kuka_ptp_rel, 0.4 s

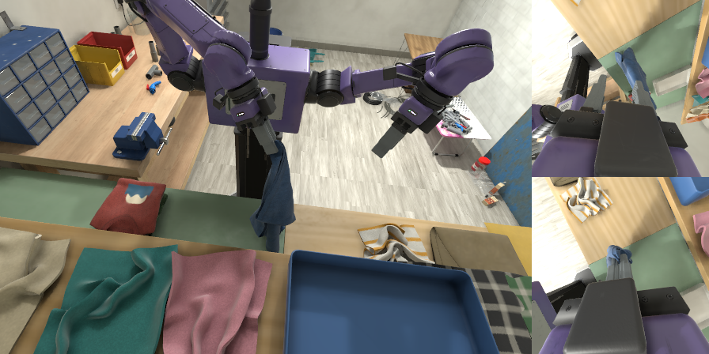R joints 163 9 48 96 5 -54 -16, 455 81 1254, 26 50 -83, 95 -29 13, 3. L joints 158 63 54 92 0 -133 131, 435 333 1280, 6 -27 -96, 78 -59 21, 49. Torso joints 774. Base. Camera 913 91 1686, -65 -2 -76, -11 99 6

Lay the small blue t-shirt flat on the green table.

R: PTP_REL {A1 -1.51, A2 0.55, A3 1.37, A4 -1.92, A5 -1.43, A6 -4.28, A7 2.99}
R: GRIP(2.4)
L: PTP_REL {A1 -4.54, A2 10.02, A3 7.39, A4 5.70, A5 -5.64, A6 3.04, A7 -16.48}
